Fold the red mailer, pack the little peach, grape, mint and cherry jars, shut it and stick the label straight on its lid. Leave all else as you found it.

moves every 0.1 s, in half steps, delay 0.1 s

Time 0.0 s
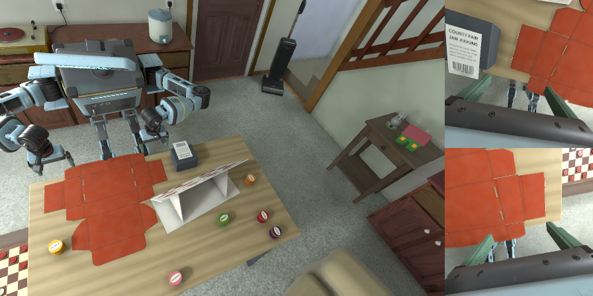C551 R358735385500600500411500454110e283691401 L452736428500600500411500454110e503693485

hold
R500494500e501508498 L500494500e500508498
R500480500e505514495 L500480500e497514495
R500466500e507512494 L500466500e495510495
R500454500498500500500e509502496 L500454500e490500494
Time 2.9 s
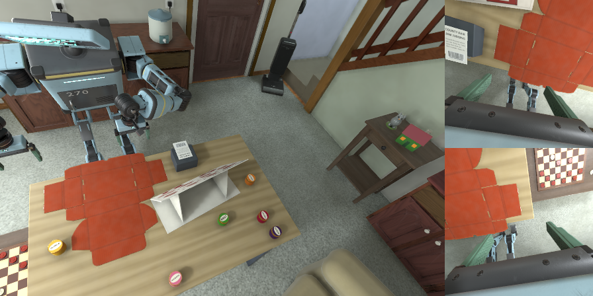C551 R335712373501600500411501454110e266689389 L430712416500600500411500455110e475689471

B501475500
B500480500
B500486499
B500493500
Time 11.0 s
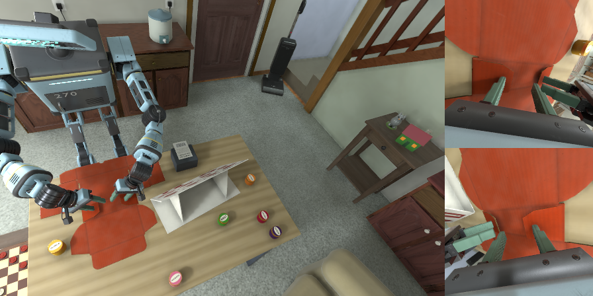C551 R403760358551582525427557463055e311712388 L421759365449582475426443463054e447710456

R500512502500500500500 L500510500e502498500
R496490499500500508500e498482490 L505488503505500495500
R486466493496500516500 L514464507507500488500
R469448483491500521500 L533448515509500479500
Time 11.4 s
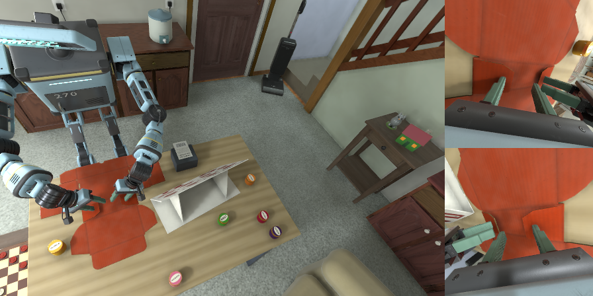C551 R403758358548584524424554463055e311710387 L422758365452584476425446462055e448709456

R454450481488500526500 L545452522512500472500
R445474477486500528500 L554476526515500471500
R443496479486500528500 L553496530514500472500
R439508511490500525500 L530508554511500477500
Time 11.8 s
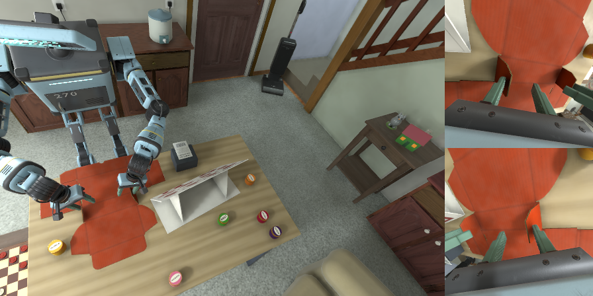C551 R391751353529595514415532458055e308701383 L433750371472595486415468457055e453700456

R438512549492500518500 L502512582510500481500e554502550
R435514570493500514500 L487514596507500486500e556506558
R435514578495500512500 L481514598506500490500e550510560
R435516578497500511500e428506502 L482516601506500492500e544512559
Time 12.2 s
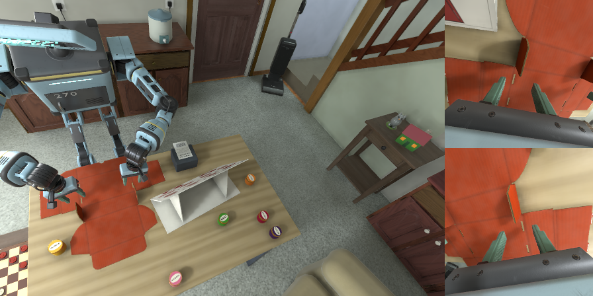C551 R378753364518598508412520456055e296703382 L432752388483598490412480456055e462701465

R433518577497500511500 L485516603506502490500e539508558
R430514575496500509500 L485514603506502490500e535506557
R428516576496500509500 L485514603506500490500e533504556
R430516575497500511500 L487514602506500492500
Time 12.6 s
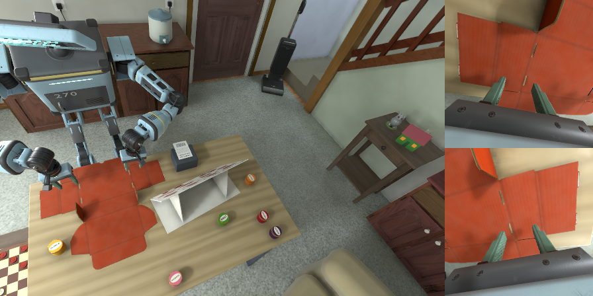C551 R363756380511599504411512456055e281704382 L428756410490599494411489456055e471703479

R432514575497500511500 L486516600506500492500
R457508550500500506500 L492510566505500495500
R482504519 L497504528503500497500
R498502500
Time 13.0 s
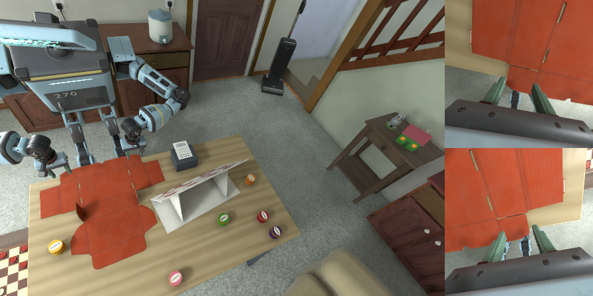C551 R351759393505600502410505456055e271706385 L426758428496600498411495455055e476704489

hold
hold
hold
hold
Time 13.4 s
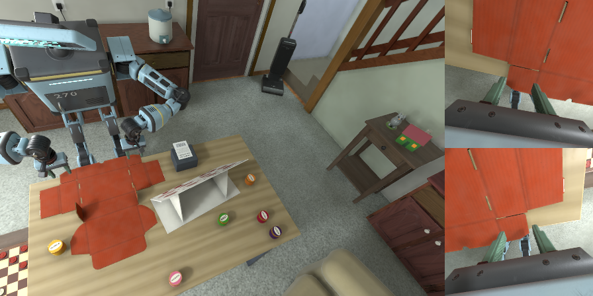C551 R351759393505600502410505456055e271706385 L426758427496600498411495455055e476704489

R502500500
hold
hold
R502526501 L499526504
R504548501 L500548508
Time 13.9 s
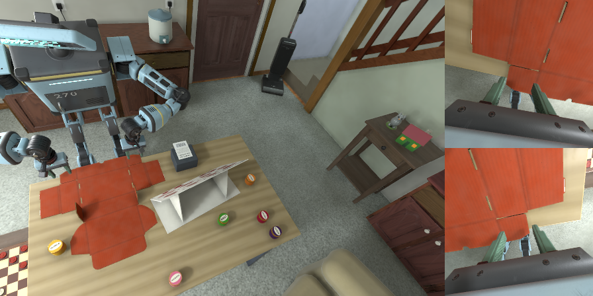C551 R351759393505600502410505456055e271706384 L426758427496600498411495455055e476704489

R502548501 L501548506
R502532500 L500534502
R500518500 L498518500
hold
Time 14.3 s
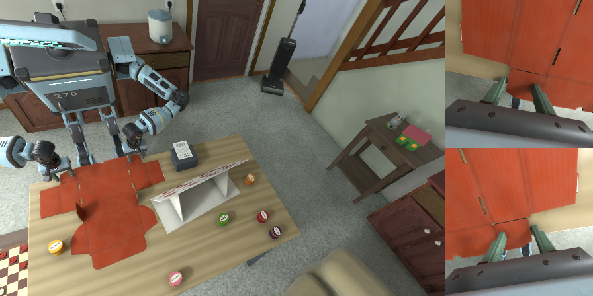C551 R352767393505600502410505456055e272710386 L426767428496600498411495455055e475708491

hold
R509510504 L489508497
R516506508 L482506492
R516506508e514500497 L482504492
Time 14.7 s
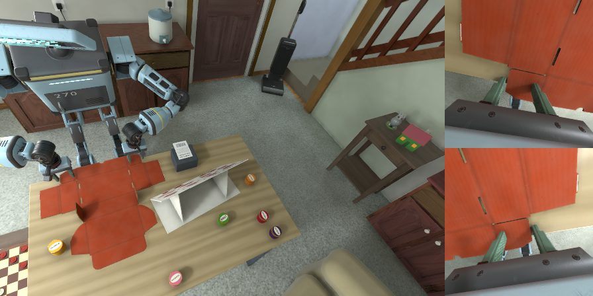C551 R353767393505600502410505456054e273710386 L425767428497600498411496455055e474708490

R512502505503498495500 L486502493498500507500
R509494504508498482500 L488492495491500521500
R509484504515500467500 L488482495485502533500e522490548
R510470506517500463500 L486468495483502537500
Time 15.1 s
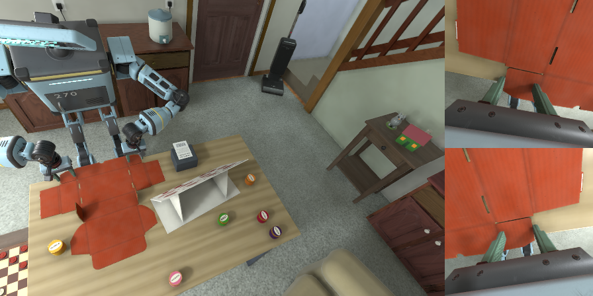C551 R353767393509600504411510456057e271709386 L425766428491600496411490455056e475708492

R512458507516498465500 L484456494482500535500
R526446514513498470500 L474446488485500529500
R540440521509498479500 L460440481489500521500
R561444530508498484500 L439444472492500516500
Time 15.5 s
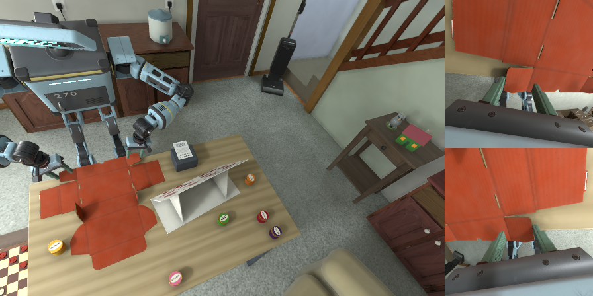C551 R354758393530594515415533459058e260707389 L424758427471594485416467458057e479705502

R577460536508498484500 L425460463494502516500
R584492541508500484500e555518488 L418490461494502516500
R582520539508500484500 L420520460492500516500
R566544533509498485500 L434540467494500516500
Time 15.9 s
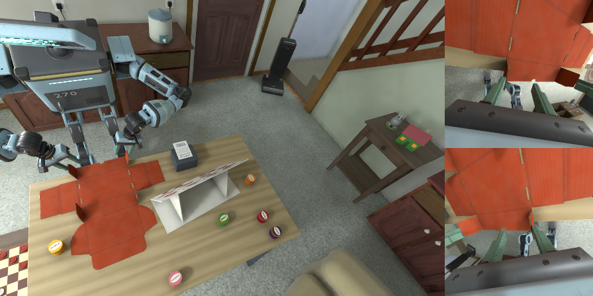C551 R369746401540590518419544460053e272708385 L408746420461590480419457460053e475707491

R551548524508498484500 L448544474494500516500e483534488
R535534518506500484500 L463532483491500515500
R524536515507500486500 L473536490491500515500
R516538508505500488500 L484540494494500510500
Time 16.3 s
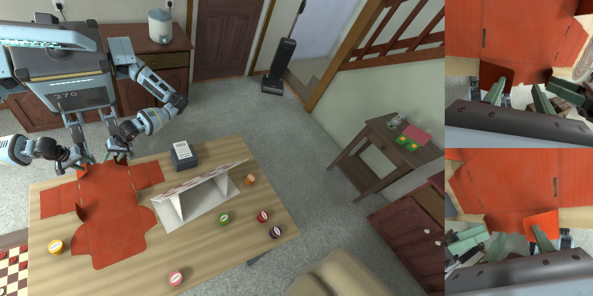C551 R379756406548585524424553462055e275716388 L398756415452585476424447462055e472714489

R509534504 L493534496497500505500
R502520501 L498520499499500502500
R500512500 L500510500
R495490497500500506500 L505486503505500495500
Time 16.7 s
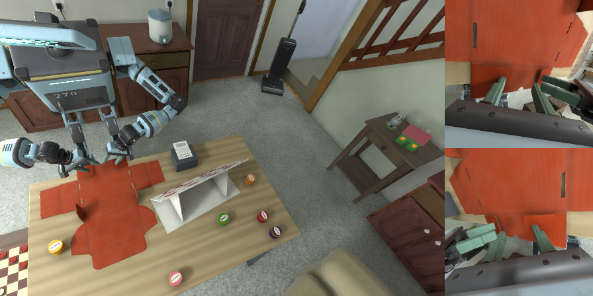C551 R380760407551582525427557463054e275718389 L397760414450582474426443463054e471716490

R486464493495500514500 L514462507507500488500
R469448485491500521500 L530450513509500479500
R454454481488500526500 L545456522512500474500
R446474474486500528500e499452482 L553474524514500472500
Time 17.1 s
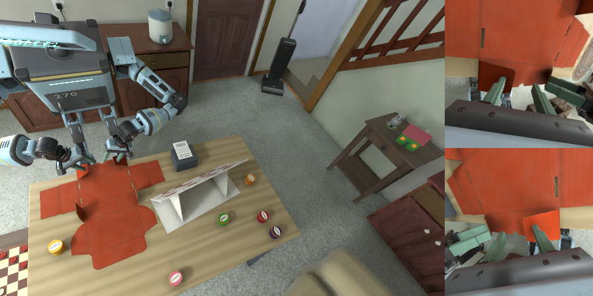C551 R375753405541589520420546460055e276711385 L402752417459589479420455460055e473709487

R449494468487500530500 L558494518514500472500
R472508437488500526500 L567510481512500474500
R491516405491500521500 L580516447511500479500e492478467
R478520396492500518500 L591520450510502483500e498480482
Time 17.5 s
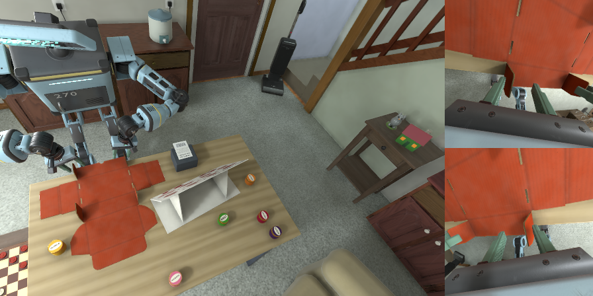C551 R368751396525596512414527457055e277706383 L413751418476596487414473457055e474705485

R454520406493500514500 L601520477507502486500e508486506
R432518416493500512500 L607520500505500486500e517488525
R418520421493500514500 L614520511506500484500e518488531
R417520422493500514500 L614520513506500484500e516488529
